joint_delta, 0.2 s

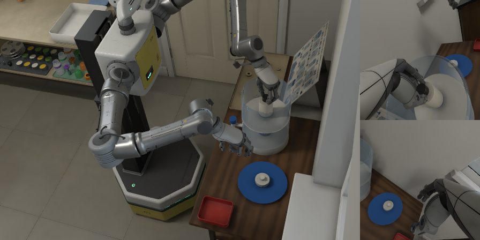R joints 69 90 -55 102 -97 66 -147, 608 -380 1099, 0 0 -100, 100 1 0, 67, tips 12 9 134, 26 92 136, 7 93 136, -11 43 71. L joints 116 40 -116 109 67 -31 76, 657 -44 1036, 0 0 -100, -82 57 0, 23, tips 15 -29 134, 26 -68 136, 7 -68 135, -11 -46 60. Torso joints 699. Base. Camera 866 -1249 2382, -30 57 -76, 94 32 -13

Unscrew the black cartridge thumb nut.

R498501500500501498499501t500500500i500500500m500500500r500500500 L517454512510488318771485t502478493i498513496m499509496r500501501 B500500500
